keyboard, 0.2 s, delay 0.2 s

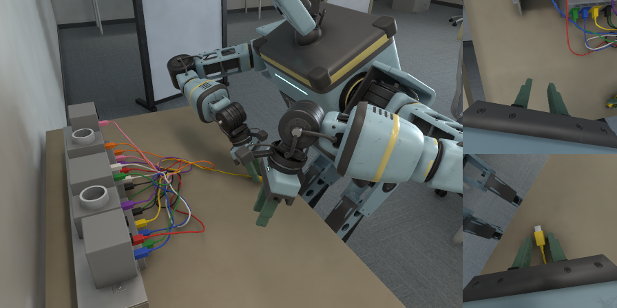R 82 660 926, 41 89 -18, -40 0 -92, 32. L 58 482 546, -30 96 -1, -6 -1 100, 32. Base. Camera 680, 0 53 85, 100 0 0

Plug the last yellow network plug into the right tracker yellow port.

R> x24
